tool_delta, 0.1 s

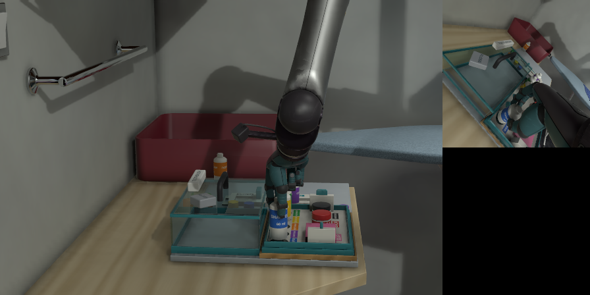R 103 439 1365, 0 100 0, -13 0 99, 26, tips 14 24 124, 24 66 125, 6 66 125, -10 42 56, -22 42 51. Base. Camera 541, 0 23 97, 100 2 0

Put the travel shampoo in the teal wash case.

R500500501499500500486t502517496i498490497m500492497r500500501l501500501
